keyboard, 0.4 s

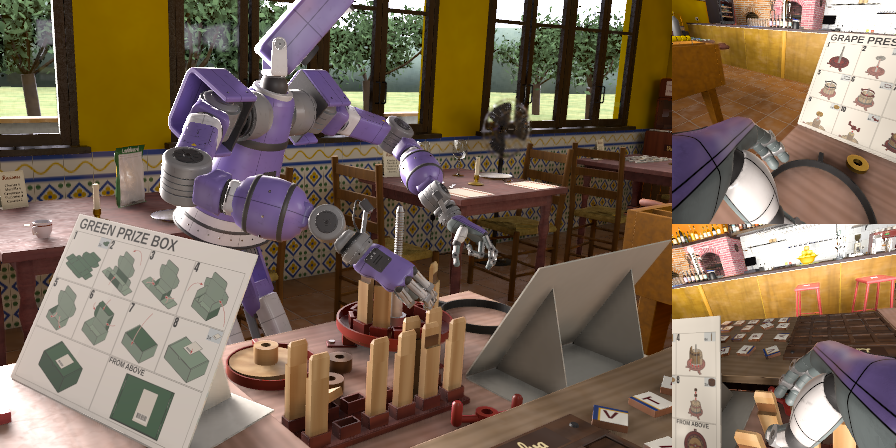R 170 408 1207, 58 74 34, 53 -3 -85, 30, tips 15 24 124, 24 69 125, 6 69 125, -10 40 66. L 376 482 1726, -6 82 -57, -100 0 9, 68, tips 15 -5 125, 24 -88 125, 6 -88 125, -10 -41 65. Base. Camera 616, 1 22 98, 100 -3 0

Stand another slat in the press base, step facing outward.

R> a15 f2 s11 i3 e1 l3
